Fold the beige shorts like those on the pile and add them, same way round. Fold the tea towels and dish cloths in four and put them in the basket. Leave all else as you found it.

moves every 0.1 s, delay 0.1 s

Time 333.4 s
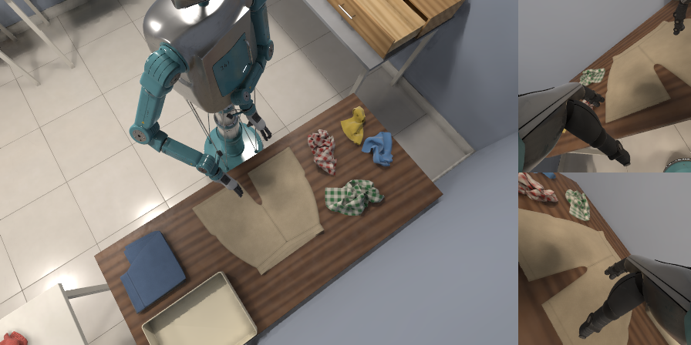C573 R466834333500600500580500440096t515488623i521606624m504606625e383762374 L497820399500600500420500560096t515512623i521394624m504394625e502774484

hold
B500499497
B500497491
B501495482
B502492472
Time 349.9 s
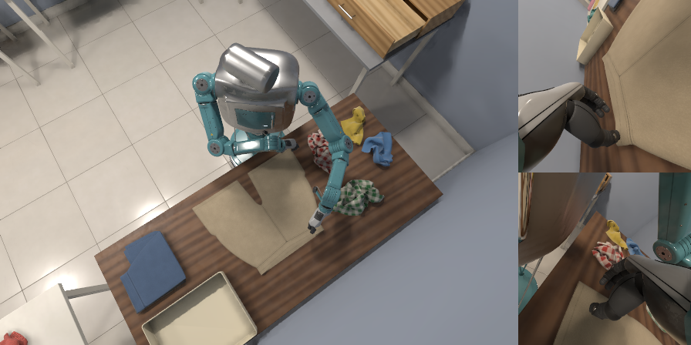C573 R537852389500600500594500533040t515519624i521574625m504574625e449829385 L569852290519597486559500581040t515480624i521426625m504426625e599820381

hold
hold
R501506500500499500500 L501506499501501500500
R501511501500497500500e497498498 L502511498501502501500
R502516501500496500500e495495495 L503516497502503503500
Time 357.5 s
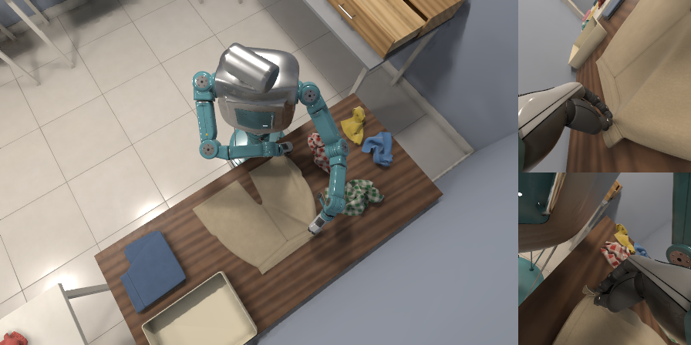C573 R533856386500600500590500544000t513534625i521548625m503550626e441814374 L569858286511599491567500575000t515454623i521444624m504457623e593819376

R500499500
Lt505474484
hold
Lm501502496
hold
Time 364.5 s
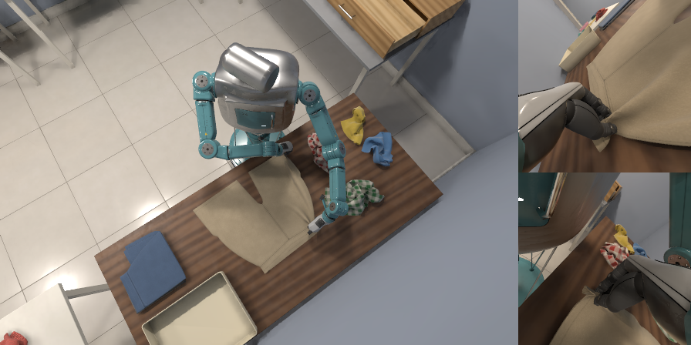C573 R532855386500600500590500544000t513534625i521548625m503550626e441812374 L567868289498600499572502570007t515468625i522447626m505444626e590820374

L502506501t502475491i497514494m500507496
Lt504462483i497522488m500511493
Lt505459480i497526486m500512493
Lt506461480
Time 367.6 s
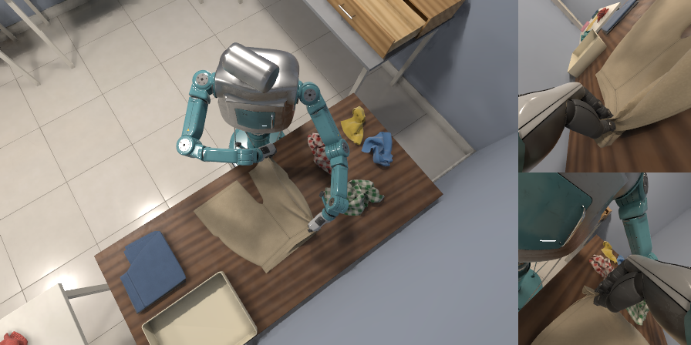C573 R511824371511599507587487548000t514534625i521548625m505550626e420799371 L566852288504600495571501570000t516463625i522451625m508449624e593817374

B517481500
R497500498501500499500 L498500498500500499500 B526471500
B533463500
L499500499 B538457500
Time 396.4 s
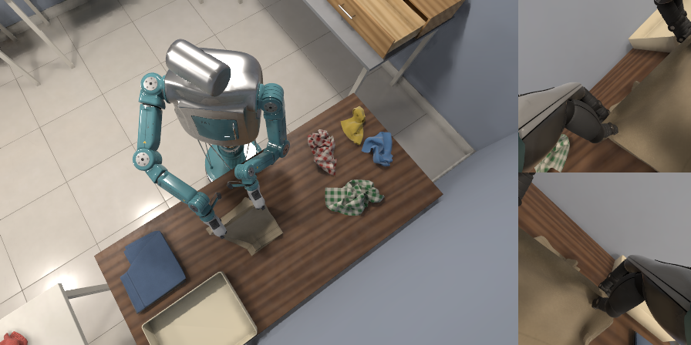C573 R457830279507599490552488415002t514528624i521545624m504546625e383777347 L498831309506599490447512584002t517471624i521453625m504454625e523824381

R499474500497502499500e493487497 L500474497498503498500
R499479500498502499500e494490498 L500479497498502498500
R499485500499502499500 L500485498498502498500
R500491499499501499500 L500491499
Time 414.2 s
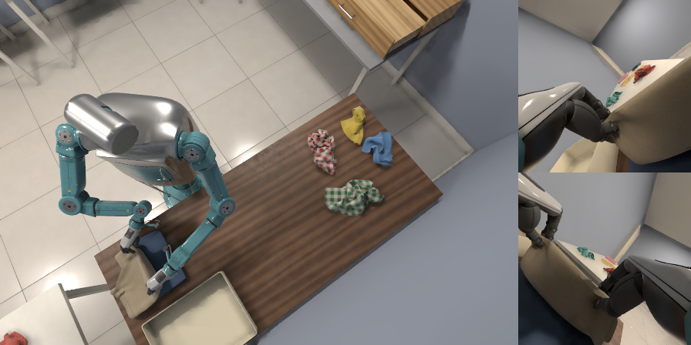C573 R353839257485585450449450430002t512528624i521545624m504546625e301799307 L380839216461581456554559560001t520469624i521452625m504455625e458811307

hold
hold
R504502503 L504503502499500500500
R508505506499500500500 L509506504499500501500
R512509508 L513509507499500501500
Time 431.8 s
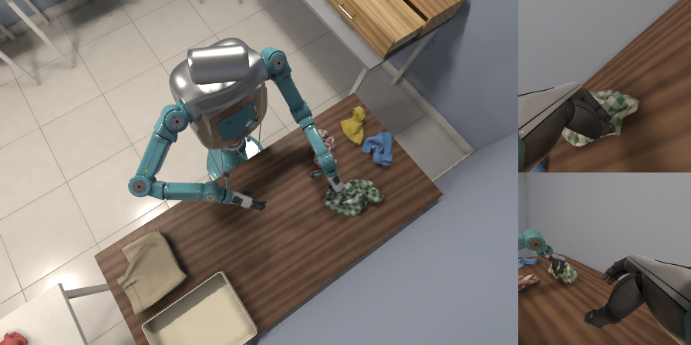C573 R497817315559577525571466438070t515504624i521589625m504589626e379782322 L594855334505600495432508573000t514466625i517452625m505452626e551812423

L497481502499501499500
L497486501499501499500
L498492500
hold
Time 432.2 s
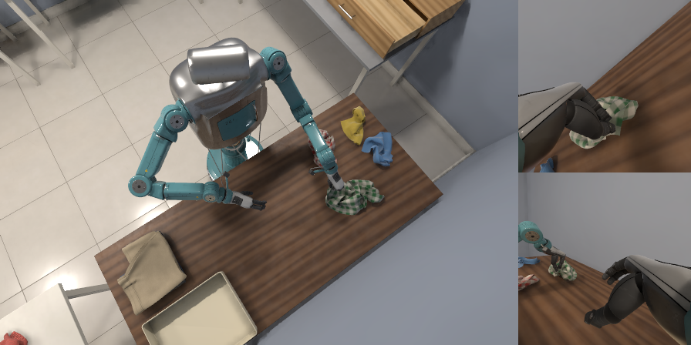C573 R497817315559577525571466438070t515504624i521589625m504589626e379782322 L593848335507599492433510574000t514466625i517452625m505452626e551813425

L500500500
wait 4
L500500499
hold
hold
hold
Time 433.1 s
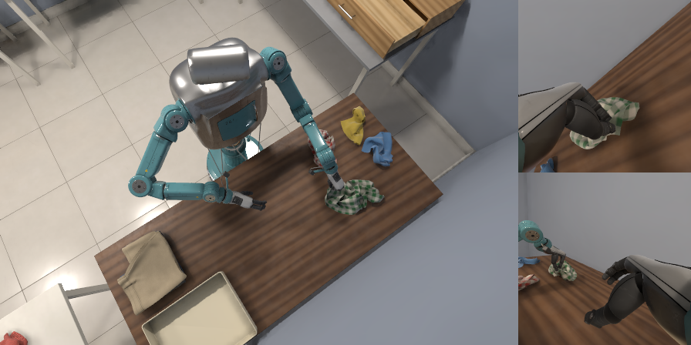C573 R497817315559577525571466438070t515504624i521589625m504589626e379782322 L593848335506599492433510574000t514466625i517452625m505452626e551813425

L499488498498500498500
L499475495497501497500
L498462493495503496500
L498455492494504495500
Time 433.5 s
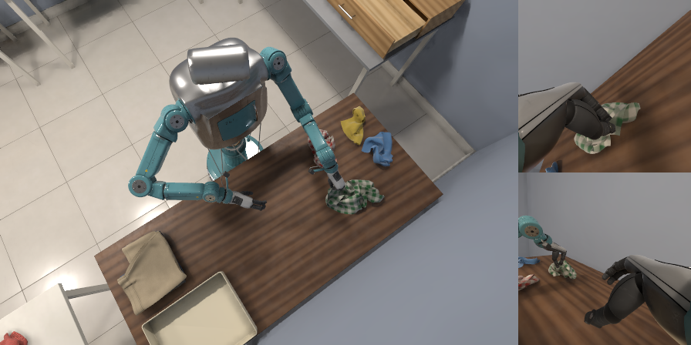C573 R497817315559577525571466438070t515504624i521589625m504589626e379782322 L593841333509599489434514574000t514466625i517452625m505452626e552813425

L497452492494503495500
L496451492493503495500
L494451492493504495500
L494452493494504495500
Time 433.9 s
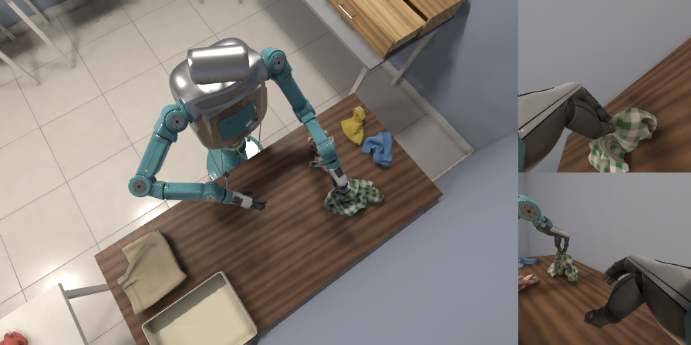C573 R497817315559577525571466438070t515504624i521589625m504589626e379782322 L591820329516596479440526575000t514466625i517452624m505452626e554810423

L493452494494503495500
L493452494493503495500e509489492
L492452494493503495500
L491453495493503495500
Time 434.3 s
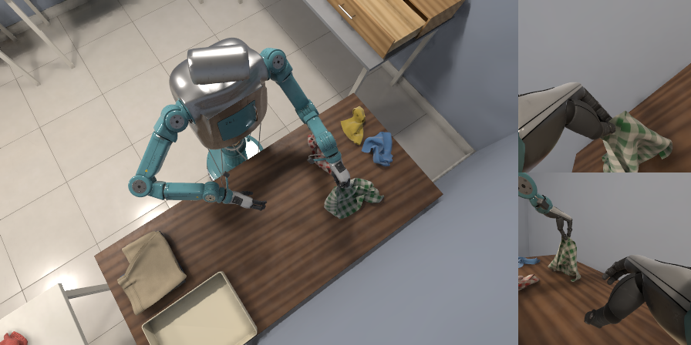C573 R497817315559577525571466438070t515504624i521589625m504589626e379782322 L589800326522592469446538575000t514466625i517452624m505452626e557806420

L490452495493503495500
L489452495492503495500
L487452496492502495500
L486453496492502495500
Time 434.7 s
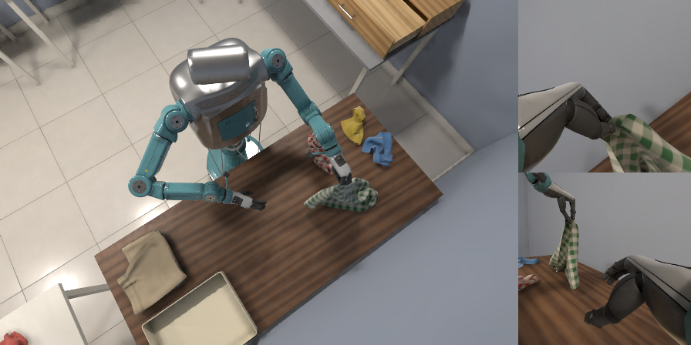C573 R497817315559577525571466438070t515504624i521589625m504589626e379782322 L584779324527587458452550572000t514466625i517452624m505452626e559801415

L485453497492502495500
L485453497491502495500
L484453498491502495500e506480488
L483453499492502495500e511476491
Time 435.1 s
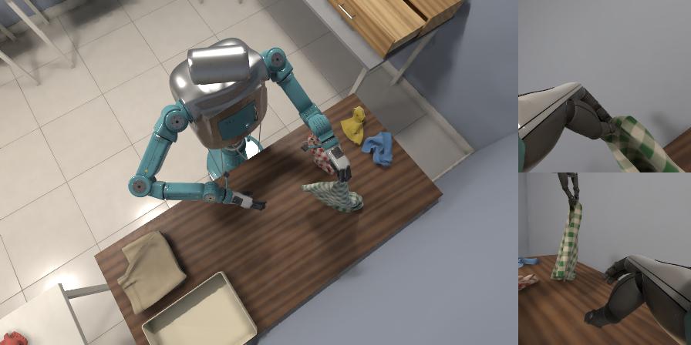C573 R497817315559577525571466438070t515504624i521589625m504589626e379783322 L578759322532579447458562567000t514466625i517452624m505452626e560795409

L484454500492502495500e509475491
L484454500492502495500e504478488
L484454501492502495500e502478488
L485455502492502495500e508473493
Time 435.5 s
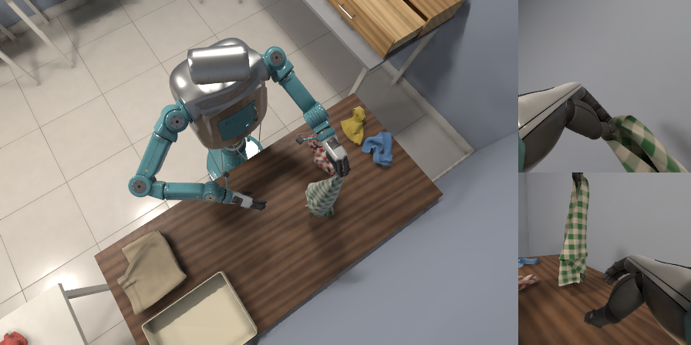C573 R497817315559577525571466438070t515504624i521589625m504589626e379782322 L571739322536569438465572560000t514466625i517453624m505452626e563785404

L485455504492502496500e509472495
L486456506492503496500
L484456508492503496500
L482456510493503496500e504471495
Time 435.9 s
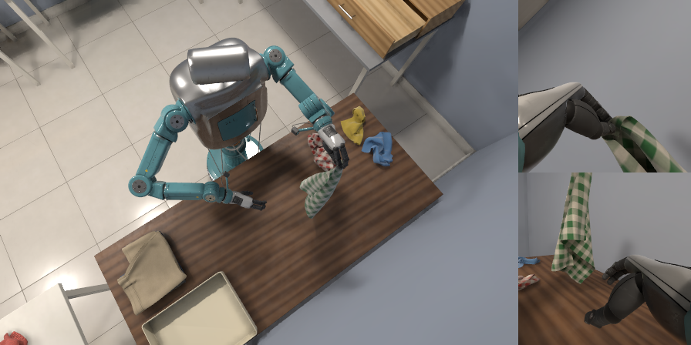C573 R497817315559577525571466438070t515504624i521589625m504589626e379782322 L565719323538559429472580552000t514466625i517453624m505452626e565773401

L481456513493503497500e508467499
L482456516493503497500
L481457517493503497500
L480459517493502496500e500472498
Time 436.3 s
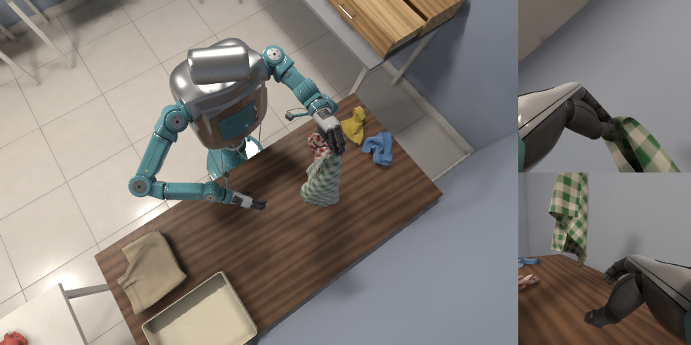C573 R497817315559577525571466438070t515504624i521589625m504589626e379783322 L557701329537550422478587545000t514466625i517453624m505452626e567761399

L484466515494502497500e502473502
L490475512495502498500e503479504
L495488506e502488503
L498497501
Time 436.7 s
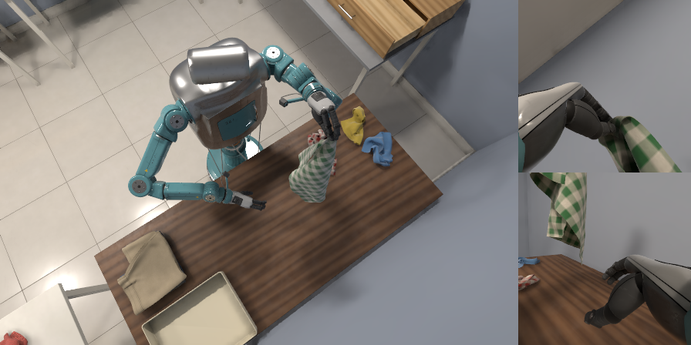C573 R497817315559577525571466438070t515504624i521589625m504589626e379782322 L551688334537543418482590539000t514466625i517453624m505452626e567750399

hold
hold
hold
hold
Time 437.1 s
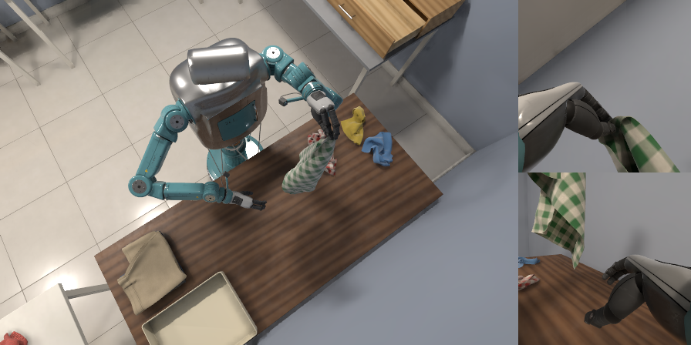C573 R497817315559577525571466438070t515504624i521589625m504589626e379783322 L551687334537542417483591538000t514466625i517453624m505452626e567749399

hold
hold
hold
hold
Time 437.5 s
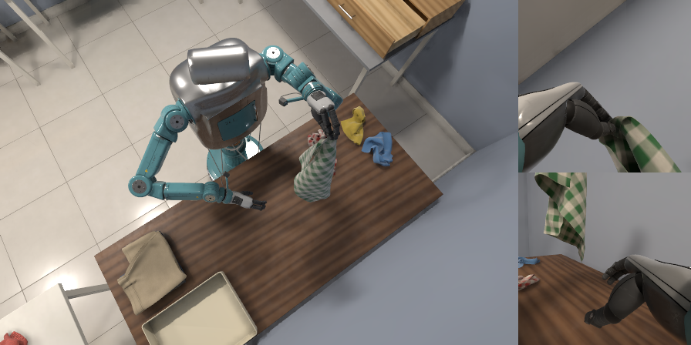C573 R497817315559577525571466438070t515504624i521589625m504589626e379783322 L551687334537542417483591538000t514466625i517453624m505452626e567749399

hold
hold
hold
hold
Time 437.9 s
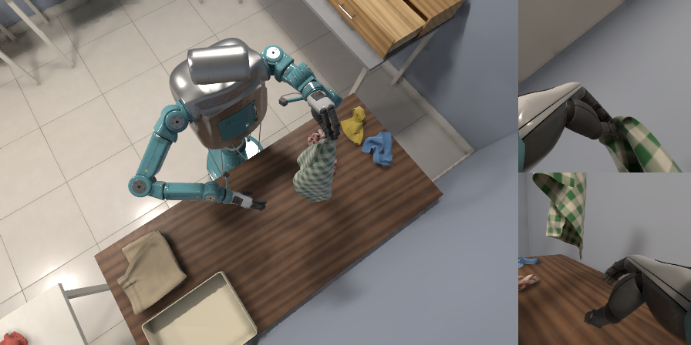C573 R497817315559577525571466438070t515504624i521589625m504589626e379783322 L551687334537542417483591538000t514466625i517453624m505452626e567749399

hold
hold
hold
hold
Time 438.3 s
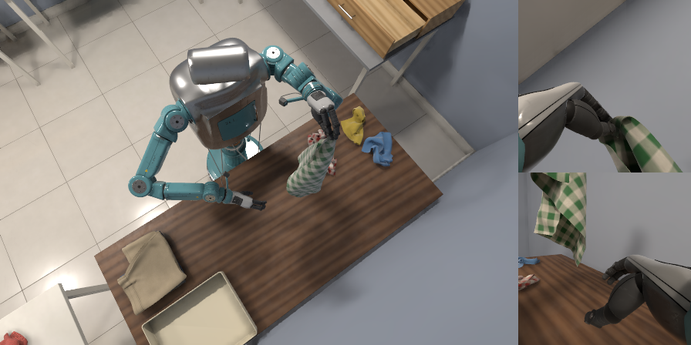C573 R497817315559577525571466438070t515504624i521589625m504589626e379783322 L551687334537542417483591538000t514466625i517453624m505452626e567749399

hold
hold
hold
hold
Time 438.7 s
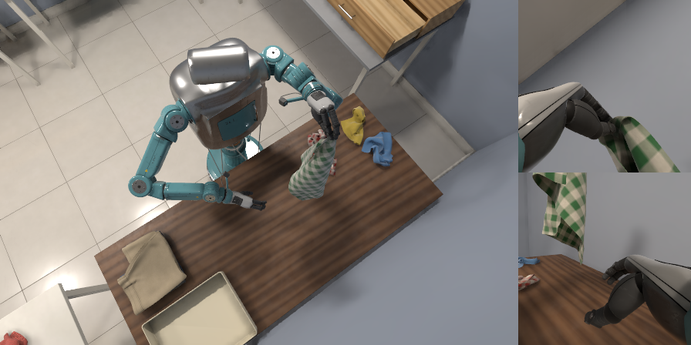C573 R497817315559577525571466438070t515504624i521589625m504589626e379783322 L551687334537542417483591538000t514466625i517453624m505452626e567749399

hold
hold
hold
hold
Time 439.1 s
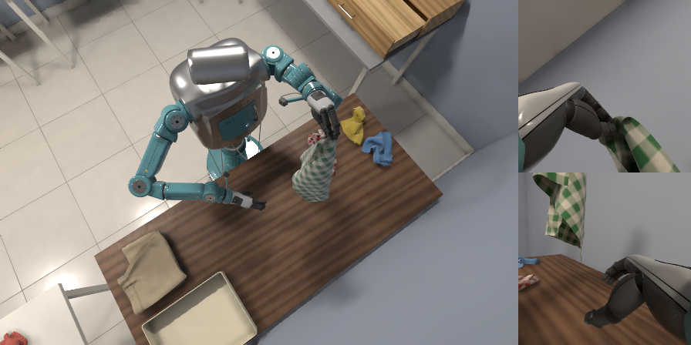C573 R497817315559577525571466438070t515504624i521589625m504590626e379783322 L551687334537542417483591538000t514466625i517453624m505452626e567749399

hold
hold
hold
hold
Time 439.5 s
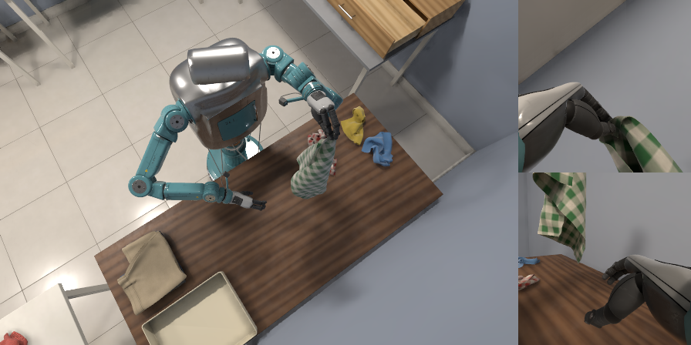C573 R497817315559577525571466438070t515504624i521589625m504589626e379783322 L551687334537542417483591538000t514466625i517453624m505452626e567749399

hold
hold
hold
hold
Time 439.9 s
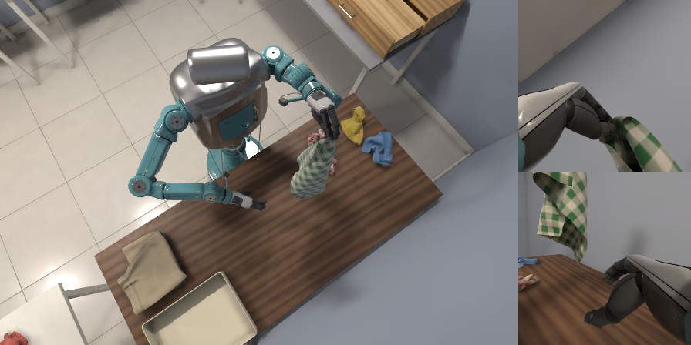C573 R497817315559577525571466438070t515504624i521589625m504589626e379783322 L551687334537542417483591538000t514466625i517453624m505452626e567749399

hold
hold
hold
hold
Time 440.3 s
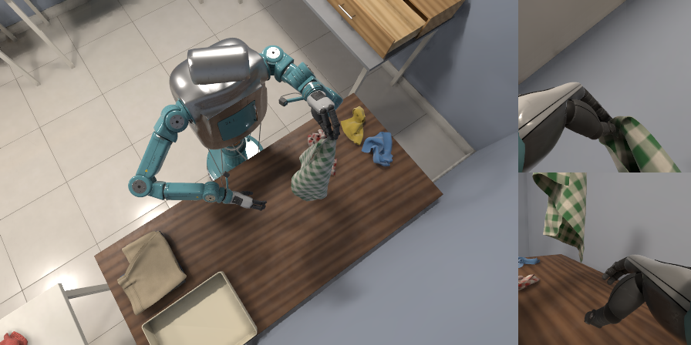C573 R497817315559577525571466438070t515504624i521589625m504589626e379783322 L551687334537542417483591538000t514466625i517453624m505452626e567749399

hold
hold
hold
hold
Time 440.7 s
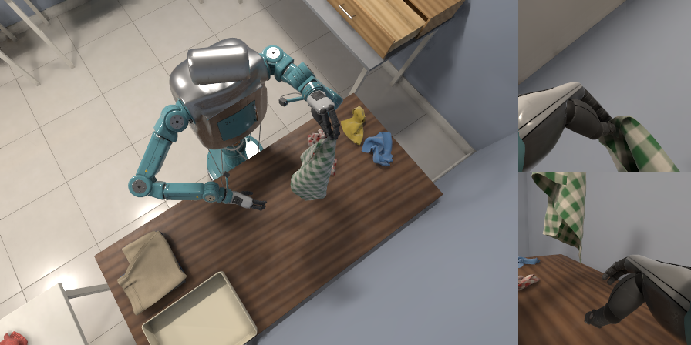C573 R497817315559577525571466438070t515504624i521589625m504590626e379783322 L551687334537542417483591538000t514466625i517453624m505452626e567749399

hold
hold
hold
hold
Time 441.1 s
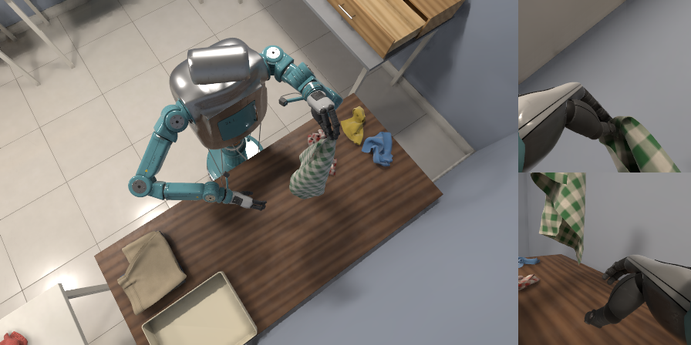C573 R497817315559577525571466438070t515504624i521589625m504589626e379783322 L551687334537542417483591538000t514466625i517453624m505452626e567749399

hold
hold
hold
hold
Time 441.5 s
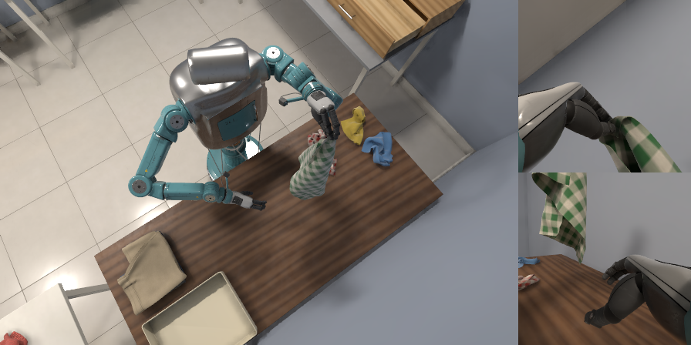C573 R497817315559577525571466438070t515504624i521589625m504589626e379783322 L551687334537542417483591538000t514466625i517453624m505452626e567749399

hold
hold
hold
hold
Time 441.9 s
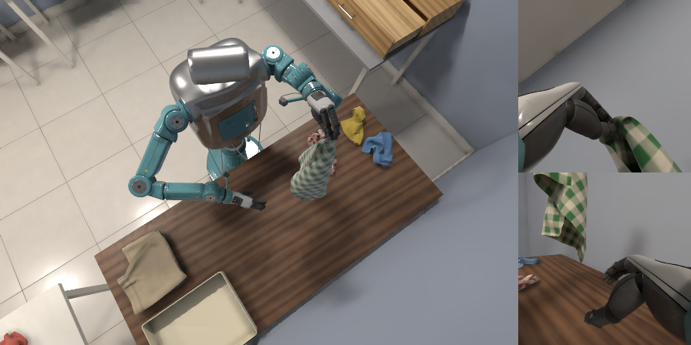C573 R497817315559577525571466438070t515504624i521589625m504589626e379783322 L551687334537542417483591538000t514466625i517453624m505452626e567749399

hold
hold
hold
hold
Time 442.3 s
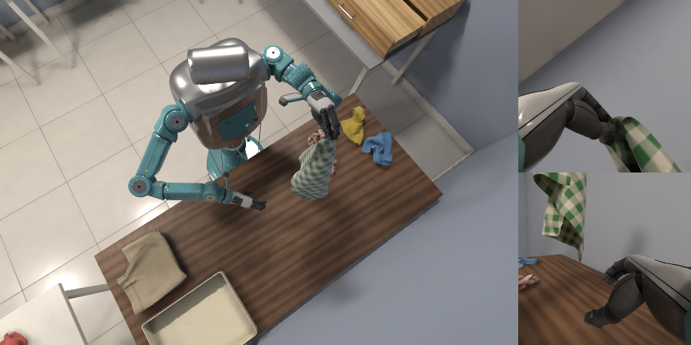C573 R497817315559577525571466438070t515504624i521589625m504589626e379783322 L551687334537542417483591538000t514466625i517453624m505452626e567749399

hold
hold
hold
L501506499502499501500
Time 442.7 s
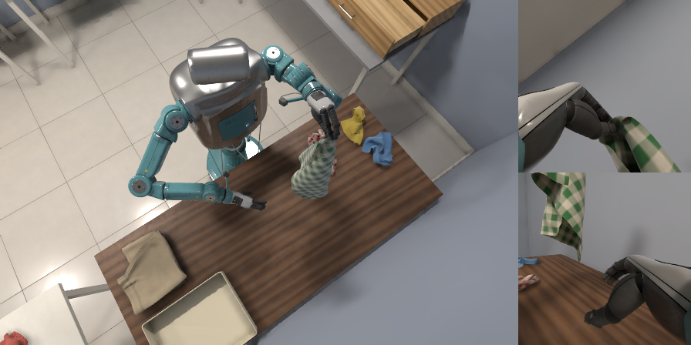C573 R497817315559577525571466438070t515504624i521589625m504589626e379783322 L551687334537542417483591538000t514466625i517453624m505452626e567749399

L502513498503498501500
L503520498505498502500
L505525498506498503500
L505527497506498503500
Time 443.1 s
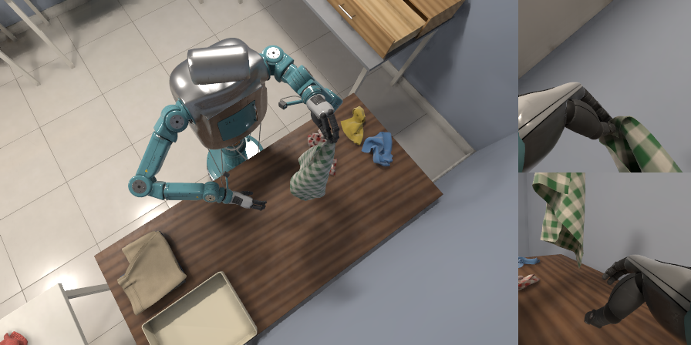C573 R497817315559577525571466438070t515504624i521589625m504589626e379783322 L552694334538547420480588543000t514466625i517453624m505452626e568751399

L505526496506497503500
L504526496507497503500
L504527497507498503500
L504527497507498503500
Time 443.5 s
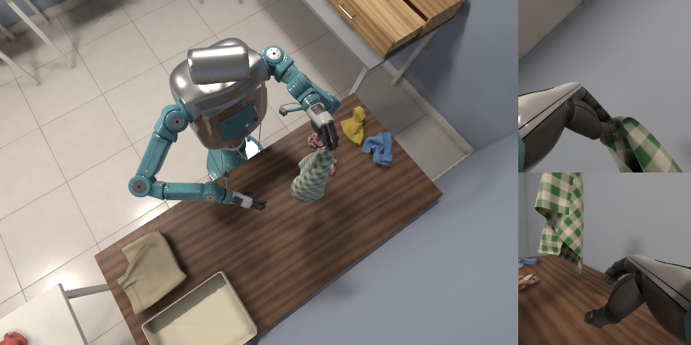C573 R497817315559577525571466438070t515504624i521589625m504589626e379783322 L554705332538556427474583550000t514466625i517453624m505452626e568757400

L505526497506498503500
L504521497505498503500
L502515498504498502500
L501507499
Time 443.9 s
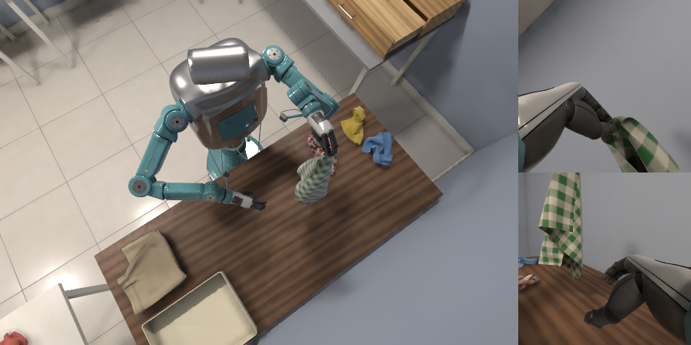C573 R497817315559577525571466438070t515504624i521589625m504590626e379783322 L556716331538563432469577555000t514466625i517453624m505452626e568762401

L500503500501500500500
hold
hold
hold
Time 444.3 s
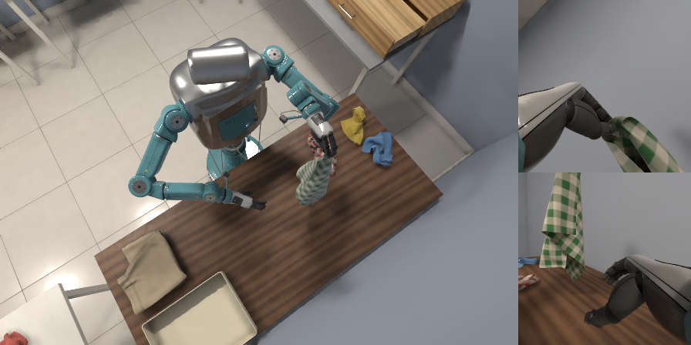C573 R497817315559577525571466438070t515504624i521589625m504589626e379783322 L556717331538564433469577556000t514466625i517453624m505452626e568762401

L500499500
hold
hold
hold
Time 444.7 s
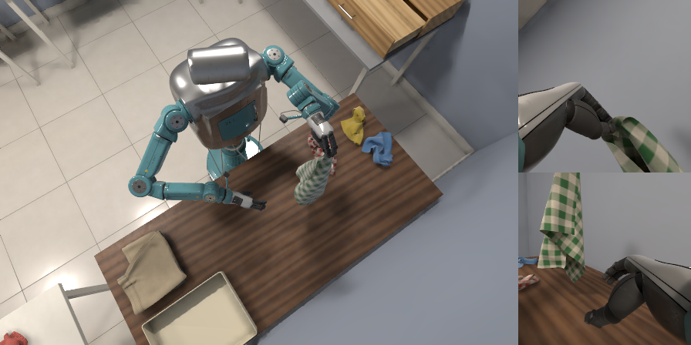C573 R497817315559577525571466438070t515504624i521589625m504589626e379783322 L556717331538564433469577556000t514466625i517453624m505452626e568762401

hold
hold
hold
hold
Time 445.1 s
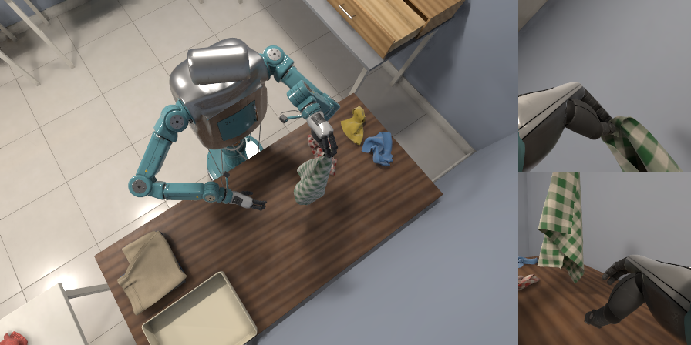C573 R497817315559577525571466438070t515504624i521589625m504589626e379783322 L556717331538564433469577556000t514466625i517453624m505452626e568762401

hold
hold
hold
hold
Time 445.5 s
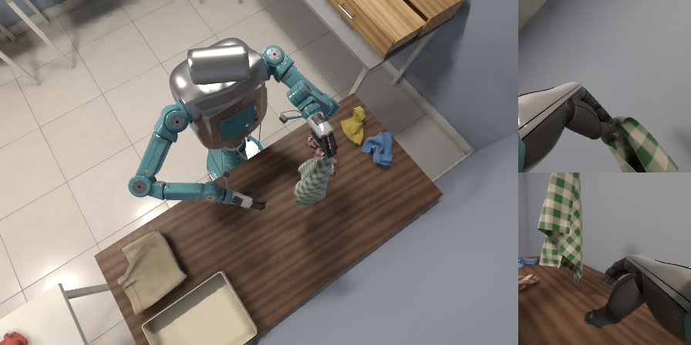C573 R497817315559577525571466438070t515504624i521589625m504589626e379783322 L556717331538564433469577556000t514466625i517453624m505452626e568762401

hold
hold
hold
hold
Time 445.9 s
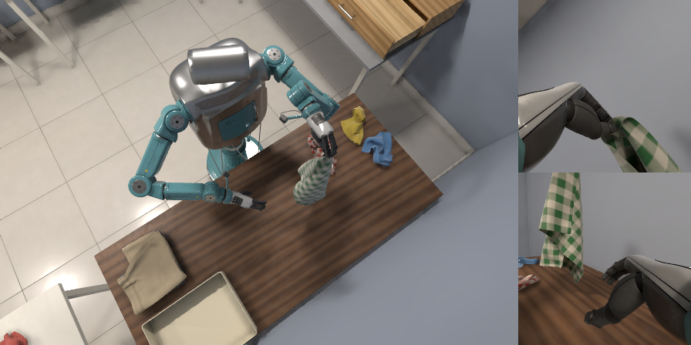C573 R497817315559577525571466438070t515504624i521589625m504589626e379783322 L556717331538564433469577556000t514466625i517453624m505452626e568762401

hold
hold
hold
hold
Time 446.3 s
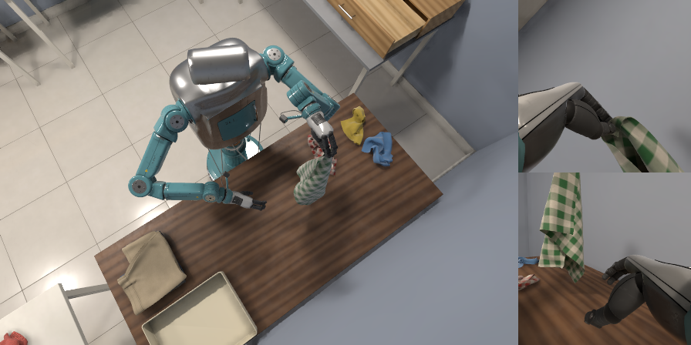C573 R497817315559577525571466438070t515504624i521589625m504589626e379783322 L556717331538564433469577556000t514466625i517453624m505452626e568762401

hold
hold
hold
hold
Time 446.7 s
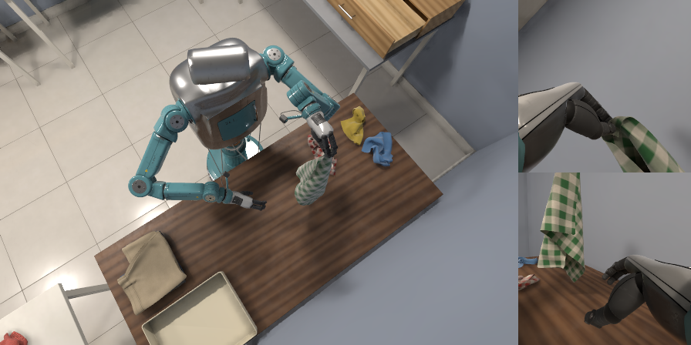C573 R497817315559577525571466438070t515504624i521589625m504589626e379783322 L556717331538564433469577556000t514466625i517453624m505452626e568762401

hold
hold
hold
hold
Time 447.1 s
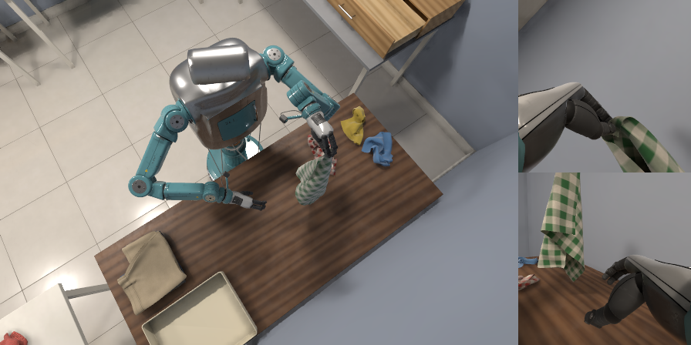C573 R497817315559577525571466438070t515504624i521589625m504589626e379783322 L556717331538564433469577556000t514466625i517453624m505452626e568762401

hold
hold
hold
hold
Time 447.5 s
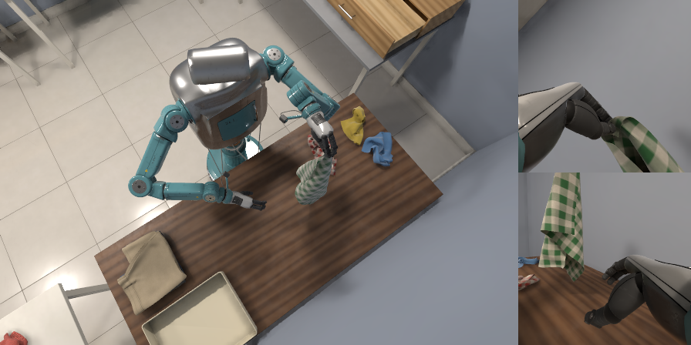C573 R497817315559577525571466438070t515504624i521589625m504589626e379783322 L556717331538564433469577556000t514466625i517453624m505452626e568762401

hold
R500497500502498499500t500504500i500496500m500497500 L498500500500503500500
R500494499504497498500t500510500i500490500m500491500 L497500501500507500500
R500492498507497498500t500512500i500488500m500488500 L495500502500511500500e506505508
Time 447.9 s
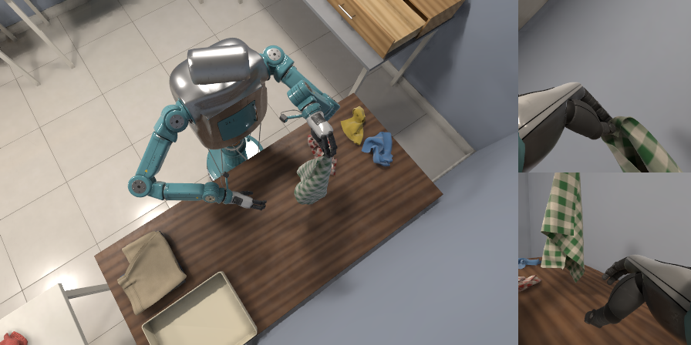C573 R497816315559576527572467439067t515506624i521587625m504588626e379782322 L555717331536564432471577557000t514466625i517453624m505452626e568763401

R501490499509496498500t500505500i500496500m500499499 L494500502500513501500
R501489500509496497500t501517498i500490499m500495499 L494499502500513501500
R501489499509496497500t500502500i500498500m500497500 L494500502500513500500
R501490499509496498500t500508499i500493499m500494499 L494500502500514500500
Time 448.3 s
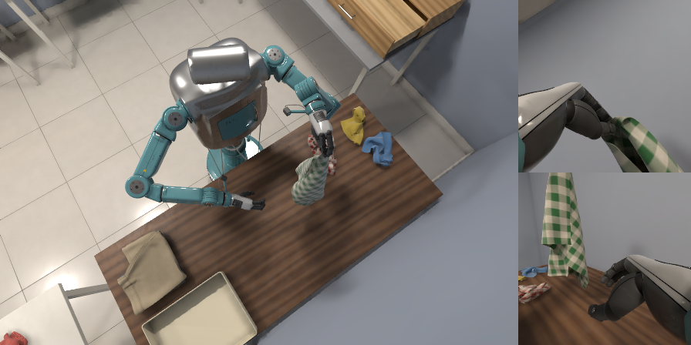C573 R497812315560570540574471439043t516520624i521576625m504580625e380775319 L552717332523565427481576562000t514466625i517453624m505452626e570765404

R501490499509496498500t499495501i500502501m500498501 L494500502500514500500
R502490500509496497500m500499500 L495500501500513501500
R502490501509495497500 L494499501500513501500
R502491501510495497500i500501500 L494499502499514500500
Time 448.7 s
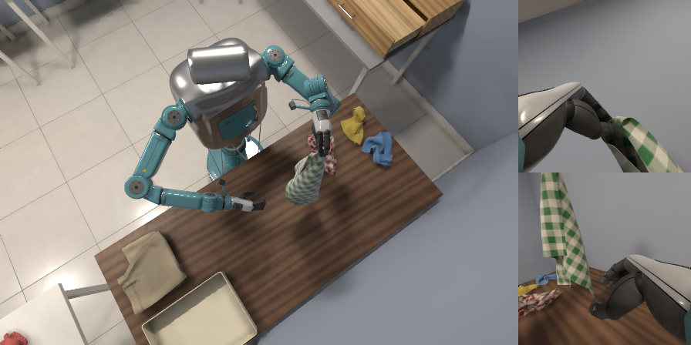C573 R498807315559562551576477440044t515518625i521576626m504577625e381770317 L549717333508565424493576564000t514466625i517453624m505452626e571768406

R502491501510496497500 L495500502500514500500
R503491501509496497500 L496501502500514500500
R503491500509496497500 L495500502500514500500
R503491500509497497500 L495500501500514500500
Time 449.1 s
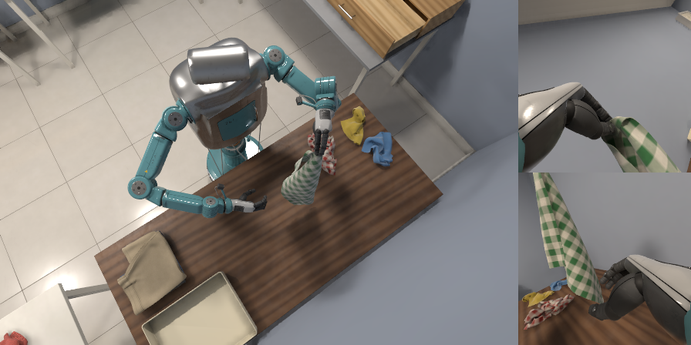C573 R499803316558552563579481442045t515517625i521577625m504576625e382776318 L546717333493564424506577564000t514466625i517453624m505452626e572770408

R503492501509499497500 L495500501500513500500
R503493502509499497500 L495500502500513501500
R504493503510499498500 L495499502500514501500
R505493503510499498500 L495500502500514500500
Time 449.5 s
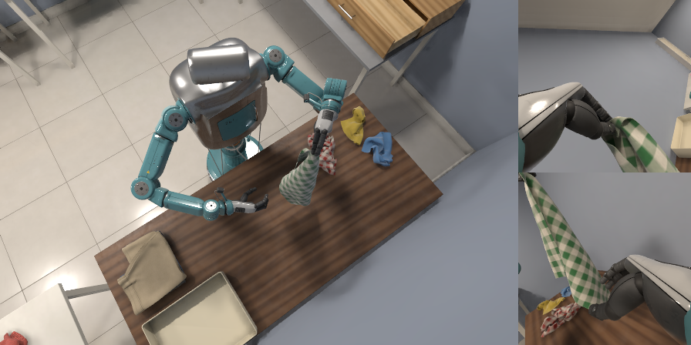C573 R500799317558540571580486442045t515517625i521577625m504576625e384779318 L544717334477564427518577562000t514466625i517453624m505452626e572771408

R506493503509500497500 L495500502500514500500
R506493503509500497500 L495500501500514500500
R506493504509499498500 L495500501500514500500
R507494504510499498500 L496500502500513500500
